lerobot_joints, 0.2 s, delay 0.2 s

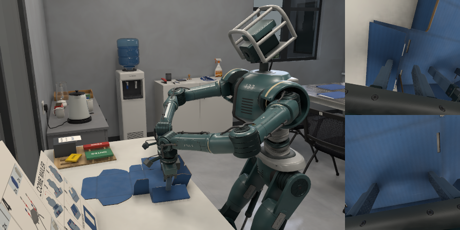R joints 81 17 -102 84 83 -75 69, 466 -38 15, -1 0 -100, 0 -100 0, 100. L joints 78 39 -93 91 91 -66 50, 488 122 46, 0 -29 -96, 0 -96 29, 40. Torso joints 403. Base. Camera 695 1236 635, -20 -94 -26, -98 21 -2
{"right_j1.pos": 80.7, "right_j2.pos": 16.9, "right_j3.pos": -102.1, "right_j4.pos": 84.2, "right_j5.pos": 82.8, "right_j6.pos": -74.6, "right_j7.pos": 69.0, "right_grip.pos": 91, "left_j1.pos": 77.8, "left_j2.pos": 38.7, "left_j3.pos": -93.3, "left_j4.pos": 91.0, "left_j5.pos": 91.1, "left_j6.pos": -66.1, "left_j7.pos": 50.1, "left_grip.pos": 36, "t1.pos": 402.6, "forward.pos": 0.0, "left.pos": 0.0, "turn_left.pos": 0.0}

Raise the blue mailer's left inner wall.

{"right_j1.pos": 79.6, "right_j2.pos": 16.9, "right_j3.pos": -102.6, "right_j4.pos": 83.3, "right_j5.pos": 82.5, "right_j6.pos": -73.6, "right_j7.pos": 68.2, "right_grip.pos": 91, "left_j1.pos": 82.1, "left_j2.pos": 39.1, "left_j3.pos": -97.1, "left_j4.pos": 91.4, "left_j5.pos": 85.4, "left_j6.pos": -75.6, "left_j7.pos": 52.8, "left_grip.pos": 7, "t1.pos": 401.9, "forward.pos": 0.0, "left.pos": 0.0, "turn_left.pos": 0.0}
